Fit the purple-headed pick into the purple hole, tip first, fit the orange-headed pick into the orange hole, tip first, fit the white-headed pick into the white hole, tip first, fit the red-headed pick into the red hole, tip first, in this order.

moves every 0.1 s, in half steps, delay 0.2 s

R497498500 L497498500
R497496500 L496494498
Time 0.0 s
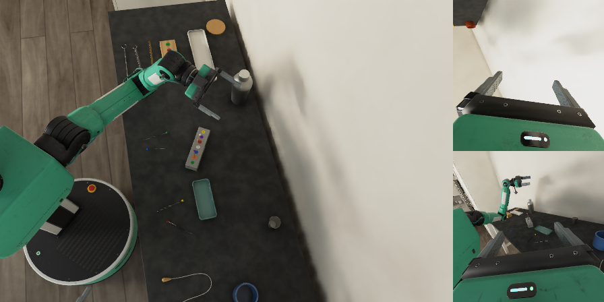C568 R442747244544507590590502456110e359814185 L524722382584508446553460575110e441796446

R497490500e501492502 L496488498e500490500
R496482498e501484502 L497480500e500482500
R496474498e500476500 L497474500e500476500
R497466500e500468500 L494466500e500468500
R497458500e501460502 L496456498e500458500
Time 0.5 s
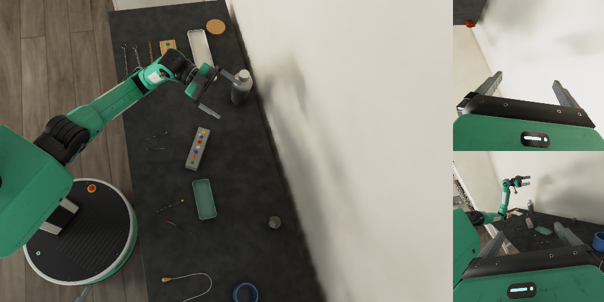C568 R442744244544507590590502456110e359812185 L524719382584508446553460575110e442794446

R494452500e503456500 L497450500e501452502
R496446498e506452498 L497446500e503446503
R497450500e504454499 L494450500e501452502
R497454500e503456500 L496452498e501454502
R497458500e500460500 L497456500e500456500
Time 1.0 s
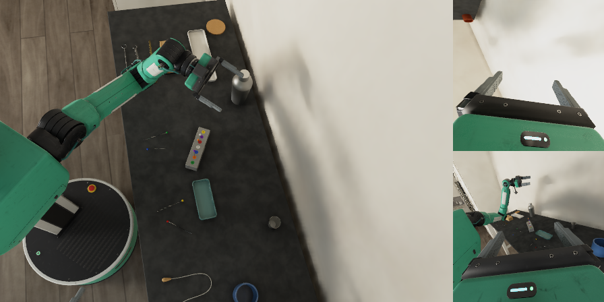C568 R442731244544507590590502456110e360798184 L524706382584508446553460575110e442780446

R496456498e500458500 L497456500e500456500
R496456498e501458502 L497454500e500456500
R497458500e501460502 L496456498e500458500
R497458500e501460502 L494456500e500458500
R497456500e500458500 L496456498e500458500
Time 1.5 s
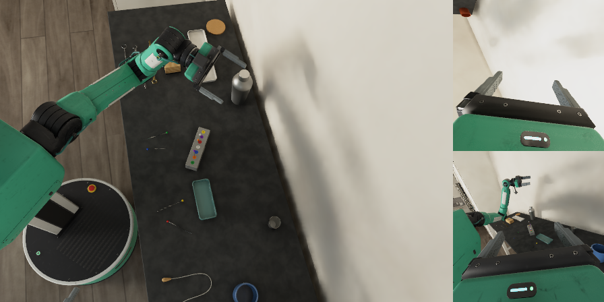C568 R442720244544507590590502456110e359789184 L524696382584508446553460575110e442771446

R496454498e500458500 L497454500e500454500
R496458498e501458502 L497456500e498456501
R497454500e501458502 L494452500e500454500
R496454501e503456500 L494452500e500454500
R494454500e500456500 L496454498e500454500
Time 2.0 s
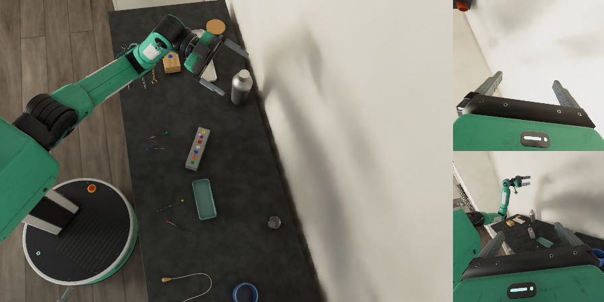C568 R442709244544507590590502456110e359778184 L524684382584508446553460575110e442759446

R496456498e500458500 L497454500e500456500
R496456498e501458502 L496456498e500456500
R497456500e501458502 L496454498e500456500
R497456500e501456502 L496454498e500456500
R497452500e503454500 L496450501e501452502
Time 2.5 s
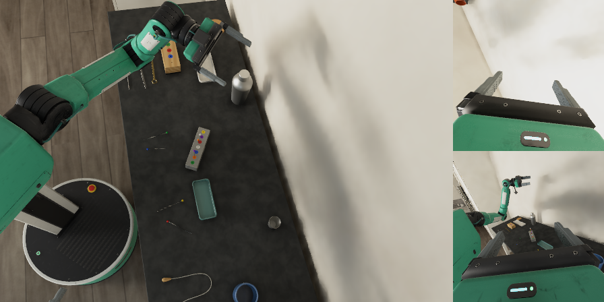C568 R442696244544507590590502456110e359764184 L524672382584508446553460575110e442746446

R496454498e503456500 L496452501e500454503
R496456498e501458502 L496456498e498456501
R496458498e500458500 L496458498e500458500
R497456500e501458502 L496456498e500458500
R496456501e501458502 L494454500e500456500
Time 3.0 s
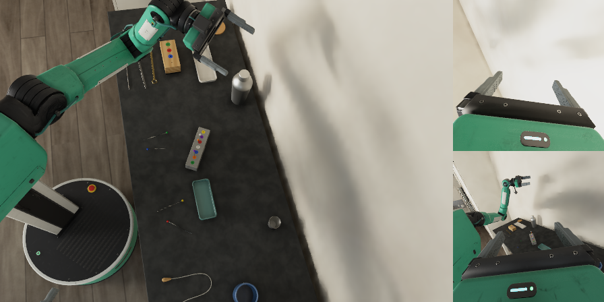C568 R442686244544507590590502456110e359755184 L524661382584508446553460575110e442736446

R494456500e501458502 L494454500e500454500
R496456498e500458500 L497456500e500456500
R496460498e498460501 L497458500e500460500
R496468498e497466503 L496466498e496466498
R496476498e497474503 L494474500e497474500
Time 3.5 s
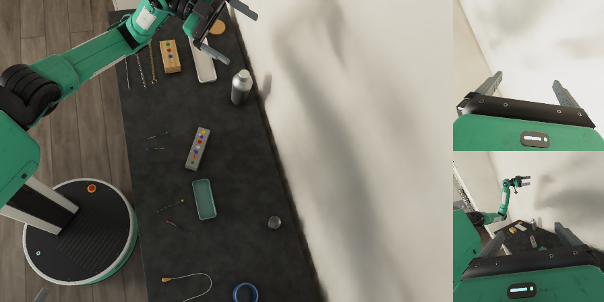C568 R442674244544507590590502456110e359743184 L524650382584508446553460575110e442725446

R496484501e500484503 L494484500e499484498
hold
hold
hold
R496496498 L496494498
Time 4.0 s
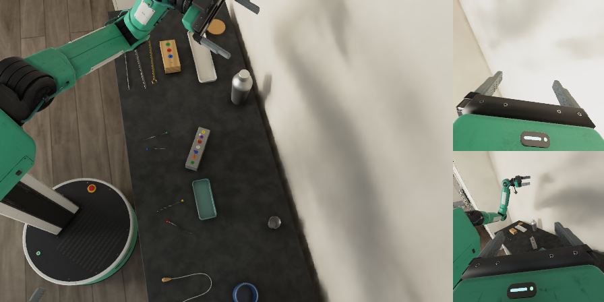C568 R443671244544507590590502456110e358738185 L524646382584508446553460575110e441720446

hold
L494498500502500499460
L492512499509500498460
L486528499519500497460
L479546497527502495460
L475560495533502495460
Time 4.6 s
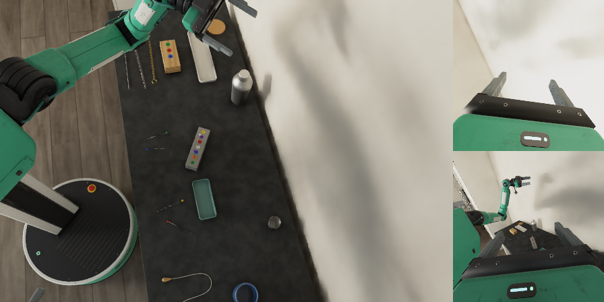C568 R442670244544507590590502456110e358737185 L523648382584509446552457573072e440721445

L475566495537504494473
L473568497540504495500
L473568497539506496500
L472568495539508496500
L472568495539508496500
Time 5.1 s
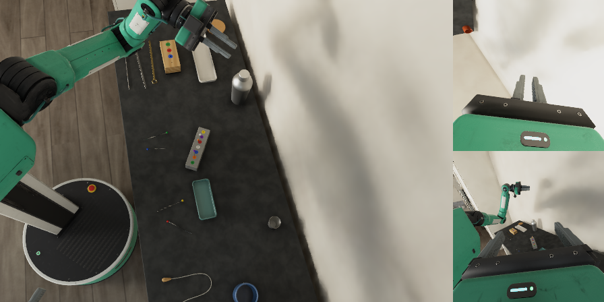C568 R442670244544507590590502456110e358737185 L518663381583521448551435557016e435729445

L473568497539508496500e462518509
L473568497539510496500
L473568497539512496500
L473568497537512497500
L472568495537512497500
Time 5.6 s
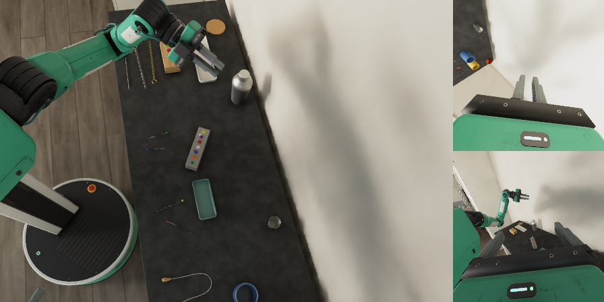C568 R442670244543507590590502456110e359737185 L512682380580535452551418526016e425736446

L473568497537514497500
L473568497536514498500
L472566498536514498500
L472566498536516498500
L473568497536518498500
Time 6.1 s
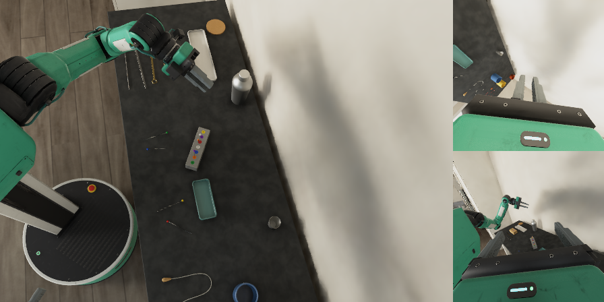C568 R442670244544507590590502456110e359737185 L505703380576550457549414487016e412741447

L472568495537518500500
L472566498535520501500
L472566498533520501500e465484517
L472568498533520501500
L472568498533522501500
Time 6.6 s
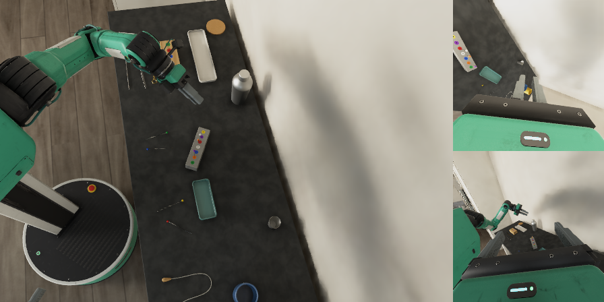C568 R442670244544507590590502456110e359737185 L499719379570561463544422455016e404740449

L473568497533522501500
L473568497533524501500
L473566497531524502500
L475568498531524502500
L476568497530526504500
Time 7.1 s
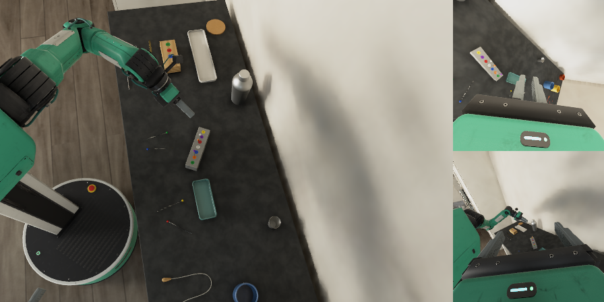C568 R442670244544507590590502456110e359737185 L493738378562572469532440427016e395736453

L476568497530526504500
L477568498528526505500
L477568498528526505500
L480568496528528505500
L483568496526528506500
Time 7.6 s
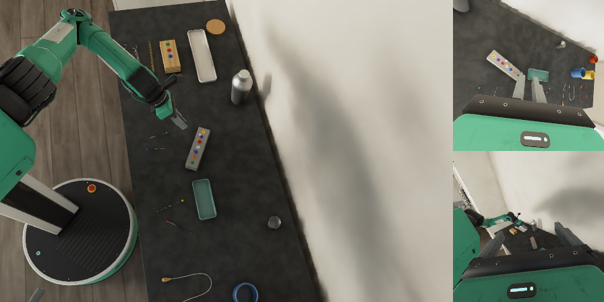C568 R442670244544507590590502456110e359737185 L487757378553581476514464408016e394729457

L485568497525528508500
L486570496525530508500
L492568494525530508500
L498560494522528507500
L502548496516522507500
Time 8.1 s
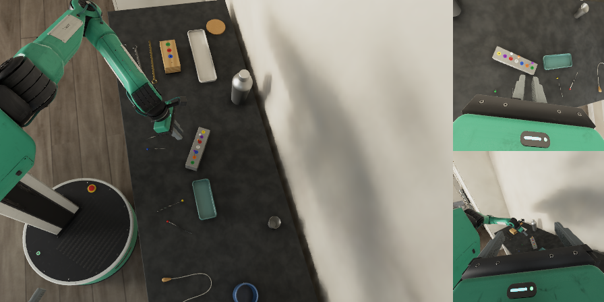C568 R442670244544507590590502456110e359737185 L483776377543589484489487401016e403721460

L506532498512516505500
L502514499
hold
hold
hold
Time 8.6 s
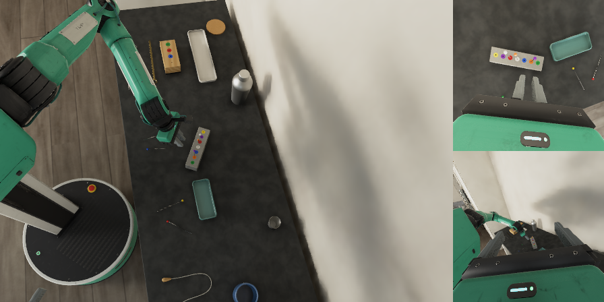C568 R443670244544507590590502456110e359737185 L484788376536593490472500404016e416715459

hold
hold
hold
L496496498500502500500
hold
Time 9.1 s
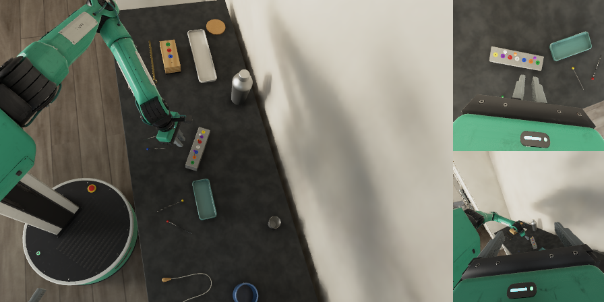C568 R443670244544507590590502456110e359737185 L484788376536593489472500404016e416715459

hold
hold
L507512496
L518530490
L528546484
L534554481e537534473
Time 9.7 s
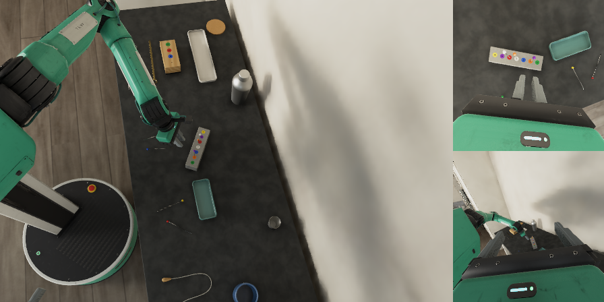C568 R442670244544507590590502456110e359737185 L484789375536593489471500404016e417715458

L535550486
L531542487
L522528489
L515514493
L505504496
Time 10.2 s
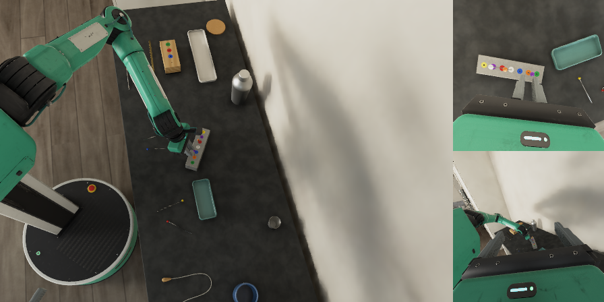C568 R443670244544507590590502456110e359737185 L493802372536593489472500404016e426723452

hold
L497498500
L498498501500500500484
hold
hold
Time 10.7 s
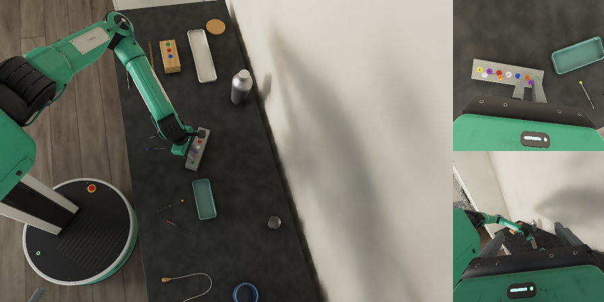C568 R442670244544507590590502456110e359737185 L496804371536593489471500404015e426726451

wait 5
L496496501
hold
hold
hold
L497480500
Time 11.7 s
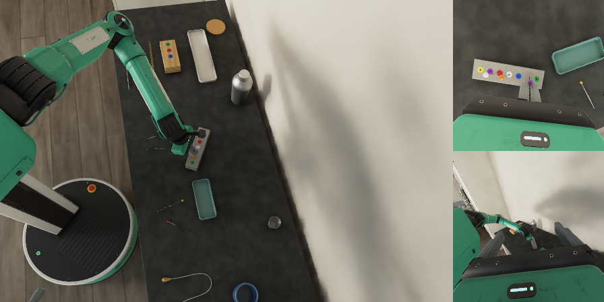C568 R442670244544507590590502456110e359737185 L496804371536593489471500404000e426726451

L497460500
L497446500
L494442502e510462512
L493450516e499460517
L490462535
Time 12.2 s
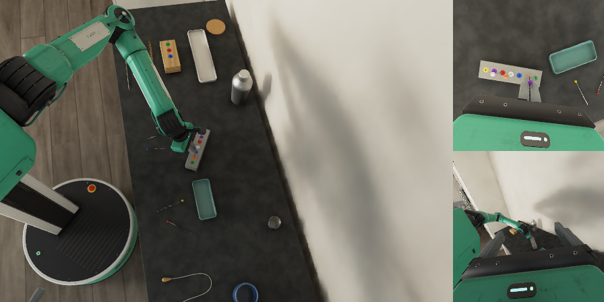C568 R442670244544507590590502456110e359737185 L495795371536593489471500404000e429718453

L488480547
L489492557
L495498562
L507498560
L524498553
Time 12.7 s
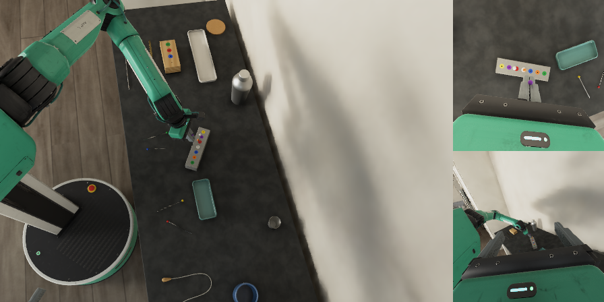C568 R442670244544507590590502456110e359737185 L494790382536593489471499404000e421712458

L537500542
L535510528502500499500
L527522516
L514522507
L503516503
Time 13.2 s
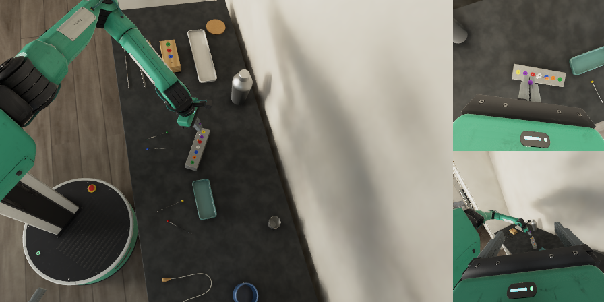C568 R443670244544507590590502456110e359737185 L501792393536593489471500404000e417711460

L497508500
L496504498
hold
L497498500
hold
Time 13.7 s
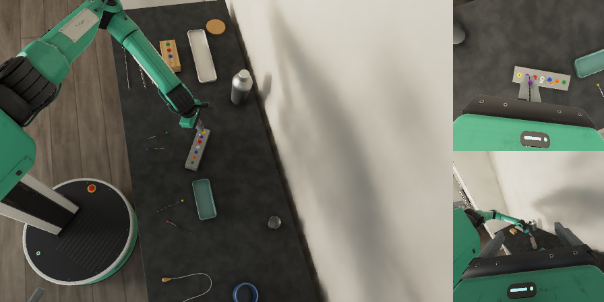C568 R442670244544507590590502456110e359737185 L502796394536593489471500404000e419711459

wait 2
L499498498
L499504498
L499510498
L497516500
L497520500
L496522501
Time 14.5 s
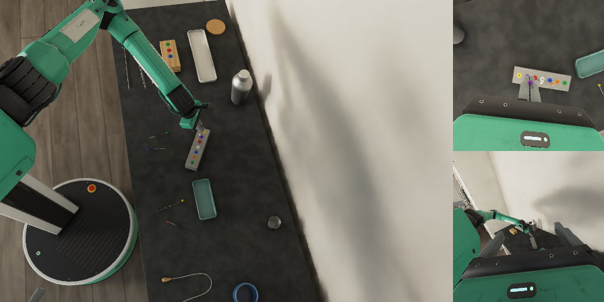C568 R442670244544507590590502456110e359737185 L503797394536593489471500404000e420711459

L497522500
L497518500
L497512500
hold
L497500500
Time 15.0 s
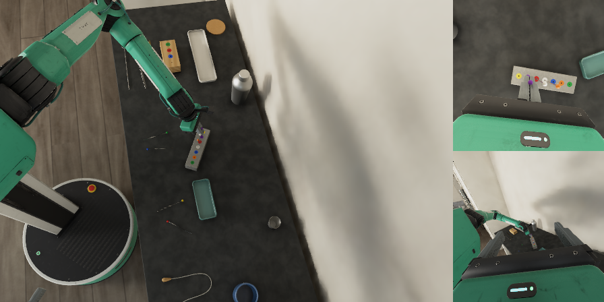C568 R442670244544507590590502456110e359737185 L503803394536593489471500404000e422713458

hold
hold
L497496500500500500516
hold
hold
hold
